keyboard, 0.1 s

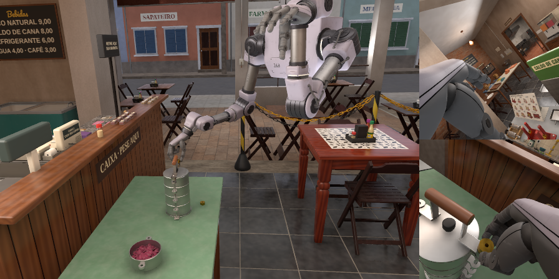R -178 576 1428, 6 96 -27, -99 1 -16, 17, tips 14 32 124, 22 64 126, 5 63 124, -11 40 63, -27 38 57. L 165 13 837, -40 82 -40, 62 57 54, 96, tips 15 12 123, 26 -105 124, 5 -106 125, -16 -106 122, -40 -102 103. Base. Camera 1601, -1 31 95, 100 3 0

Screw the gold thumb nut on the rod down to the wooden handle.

R> d1 e12 x15
